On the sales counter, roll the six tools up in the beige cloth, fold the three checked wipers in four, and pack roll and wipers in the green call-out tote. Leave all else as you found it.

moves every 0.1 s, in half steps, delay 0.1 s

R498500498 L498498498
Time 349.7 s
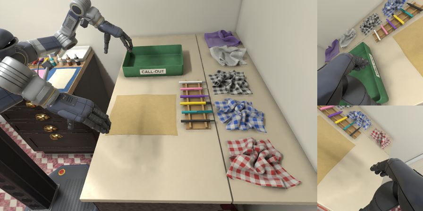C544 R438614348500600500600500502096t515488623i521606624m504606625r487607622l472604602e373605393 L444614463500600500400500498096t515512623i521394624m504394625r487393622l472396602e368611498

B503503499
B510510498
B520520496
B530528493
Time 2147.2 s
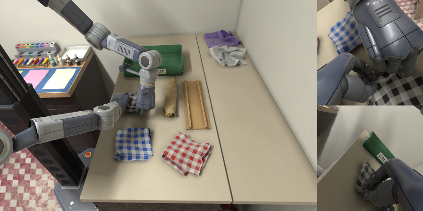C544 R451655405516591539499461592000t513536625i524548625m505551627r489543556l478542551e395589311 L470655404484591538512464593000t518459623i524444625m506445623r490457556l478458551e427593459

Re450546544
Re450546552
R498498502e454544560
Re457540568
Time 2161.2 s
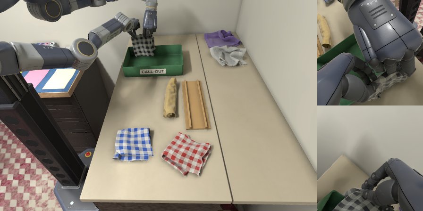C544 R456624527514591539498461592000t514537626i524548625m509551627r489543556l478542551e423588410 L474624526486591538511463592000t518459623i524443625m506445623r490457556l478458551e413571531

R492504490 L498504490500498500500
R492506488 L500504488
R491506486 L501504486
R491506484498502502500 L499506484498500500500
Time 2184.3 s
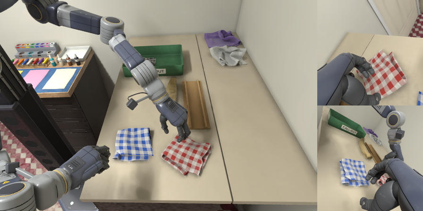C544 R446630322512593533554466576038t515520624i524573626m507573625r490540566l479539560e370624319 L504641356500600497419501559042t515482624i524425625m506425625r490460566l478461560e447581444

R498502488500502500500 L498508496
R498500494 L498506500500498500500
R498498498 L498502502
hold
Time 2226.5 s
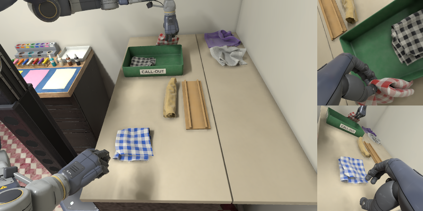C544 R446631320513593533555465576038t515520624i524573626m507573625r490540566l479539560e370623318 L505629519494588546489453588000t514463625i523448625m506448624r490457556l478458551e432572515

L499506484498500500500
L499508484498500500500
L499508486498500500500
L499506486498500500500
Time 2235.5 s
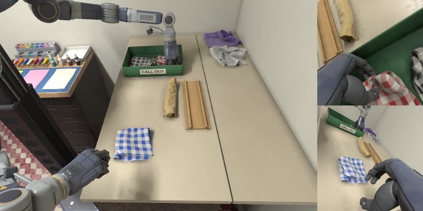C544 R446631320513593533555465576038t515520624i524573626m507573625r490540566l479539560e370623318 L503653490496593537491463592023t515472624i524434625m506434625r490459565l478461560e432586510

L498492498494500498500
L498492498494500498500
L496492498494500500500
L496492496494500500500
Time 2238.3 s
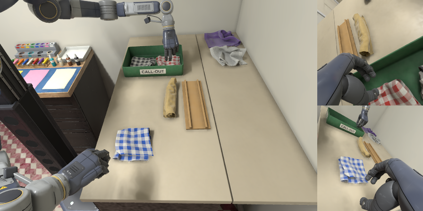C544 R446631320513593533555465576038t515520624i524573626m507573625r490540566l479539560e370623318 L503638485499598518491482598023t515472624i524434625m506434625r490459565l478461560e429584514

L498494500
hold
hold
hold
L496496498t500505500i500495500m500495500
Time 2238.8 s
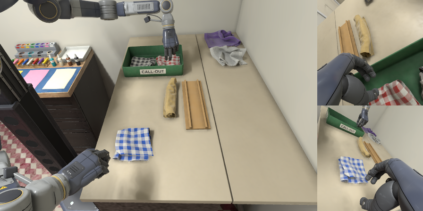C544 R446631320513593533555465576038t515520624i524573626m507573625r490540566l479539560e370623318 L503637484499599517491483598023t515472624i524434625m506434625r490459565l478461560e429584514

L494492494
L494486492498502500500
L494480488
L493476482498502500500
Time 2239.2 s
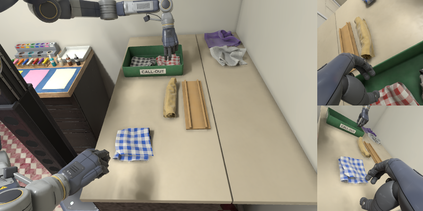C544 R446631320513593533555465576038t515520624i524573626m507573625r490540566l479539560e370623318 L502635483499599516491484598032t515477624i524430625m506430625r490459565l478461560e429584514

L491476478
L489478474496502502500
L485480467
L482484455496502500500e500500500
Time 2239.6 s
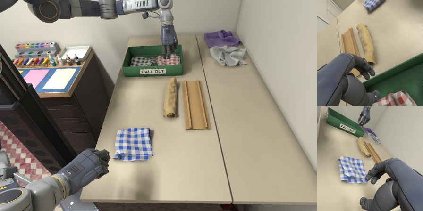C544 R446631320513593533555465576038t515520624i524573626m507573625r490540566l479539560e370623318 L501630477499599514493486599032t515477624i524429625m506429625r490459565l478461560e430583515

L478490447496502500500e502502498
L474494441e502508494
L473498435496502500500e502512492
L473500431e504512490
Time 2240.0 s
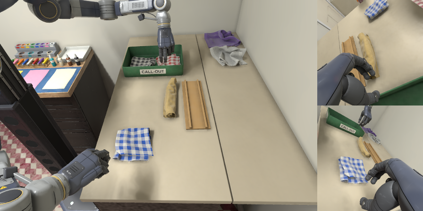C544 R446631320513593533555465576038t515520624i524573626m507573625r490540566l479539560e370623318 L496628465499599513494487599032t515477624i524429625m506429625r490459565l478461560e429584514

L473500431496502502500e509512486
L473498433496504502500e509512484
L471498433496504500500e509510484
L471498433496502500500e511508482
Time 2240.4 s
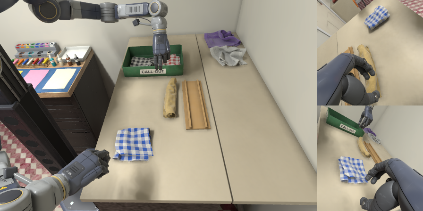C544 R446631320513593533555465576038t515520624i524573626m507573625r490540566l479539560e370623318 L490628447499600510497490599032t515477624i524429625m506429625r490459565l479461560e431587511

L471500433496502500500e513508480
L473500433496502500500
L473500433496502500500
L473498433496502500500
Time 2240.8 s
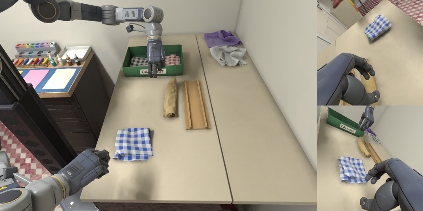C544 R446631320513593533555465576038t515520624i524573626m507573625r490540566l479539560e370623318 L484628432498600507498493600032t515477624i524429625m506429625r490459565l478461560e433589507

L473498433496504500500
L473498433496504500500e519500471
L473500435496502502500e519496473
L474502439496502500500
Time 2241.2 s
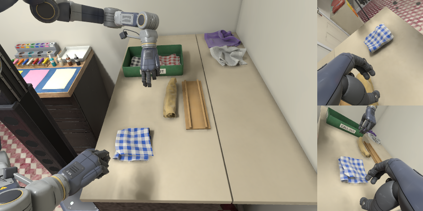C544 R446631319513593533555465576038t515520624i524573626m507573625r490540566l479539560e370623318 L479628418498600505501495600032t515477624i524429625m506429625r490459565l479461560e436590502

L474506443496502500500
L476508449
L480510453496502500500
L480512453
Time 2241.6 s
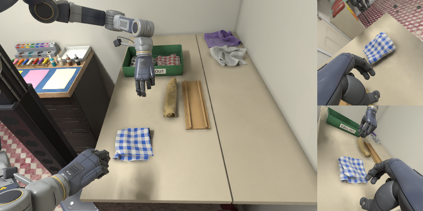C544 R446631319513593533555465576038t515520624i524573626m507573625r490540566l479539560e370623318 L474630404498600502502498600032t515477624i524429625m506429625r490459565l479461560e440591494

L480514455496500500500
L482512455496502500500e509504474
L482512457
L480512457496502500500
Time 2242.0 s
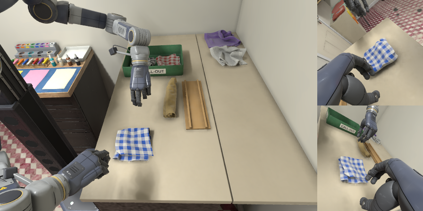C544 R446631319513593533555465576038t515520624i524573626m507573625r490540566l479539560e370623318 L470633393498600501503499600032t515477624i524429625m506429625r490459565l479461560e442593488

L480514455
L480512457496500500500
L482514457
L483514461496502500500
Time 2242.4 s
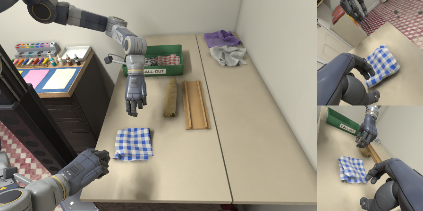C544 R446631319513593533555465576038t515520624i524573626m507573625r490540566l479539560e370623318 L466636384497600498504502600032t515477624i524429625m506429625r490459565l479461560e443594483

L485514467e503502476
L489514476
L493514482498500498500
L493516486
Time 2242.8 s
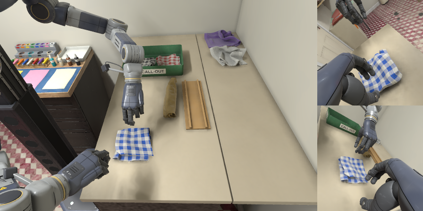C544 R446631319513593533555465576038t515520624i524573626m507573625r490540566l479539560e370623318 L464640376498600497505503600032t515477624i524429625m506429625r490459565l479461560e443596477

L494516490496500500500
L496514492
L496510494
L496508496
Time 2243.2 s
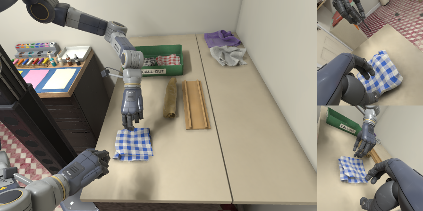C544 R446631319513593533555465576038t515520624i524573626m507573625r490540566l479539560e370623318 L464643374498600495505505600032t515477624i524429625m506429625r490459565l479461560e442597475

L498506498
hold
hold
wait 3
L498498506
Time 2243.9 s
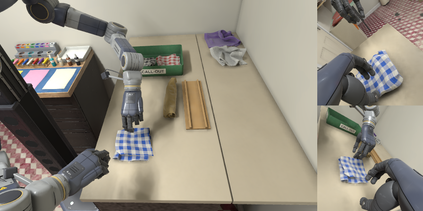C544 R446631319513593533555465576038t515520624i524573626m507573625r490540566l479539560e370623318 L463644373498600495505505600032t515477624i524429625m506429625r490459565l479461560e442598474

hold
hold
hold
Lt500498500m500501500
L498502502t501493499i499503500m500503499r500500499l500500499
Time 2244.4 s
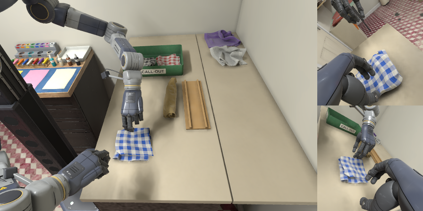C544 R446631319513593533555465576038t515520624i524573626m507573625r490540566l479539560e370623318 L463644374498600495505505600032t515477624i524429625m506430625r490459565l479461560e442598475

L498504504t500498500i500501500m500501500r500500501l501500500
L498506504t500493498i499504499m500503499r500500499l500500499
L500508504t500501500i500502500m500502500r500500501l501500500
L500510504t500497500i500502500
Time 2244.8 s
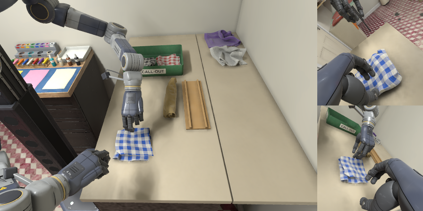C544 R446631319513593533555465576038t515520624i524573626m507573625r490540566l479539560e370623318 L464646374498600495505505600023t515471623i523433625m506433624r490460565l479461559e442599475

L498510504t501492498i500504499m500503499r500500498l500499498
L498510502t500502501i500500501m500500501r500500501l500500501
L498510502i500499501r500500501l500500501
L498510504
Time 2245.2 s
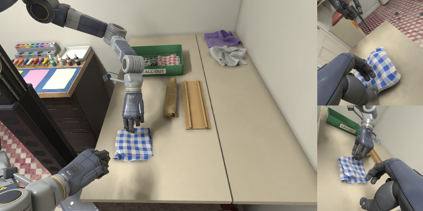C544 R446631319513593533555465576038t515520624i524573626m507573625r490540566l479539560e370623318 L464648374498600495505505600020t516468623i523434625m506434625r490460565l479461559e441600475

L498510504500498500500
L500510504
L498510504
L498510502
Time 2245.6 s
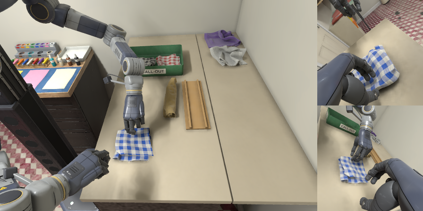C544 R446631319513593533555465576038t515520624i524573626m507573625r490540566l479539560e370623318 L464651374498600495504505600025t515473624i523433626m506433626r490460566l479461560e440601475

L498510502
L498508502
L498506502e502498500
L498506502e502498500
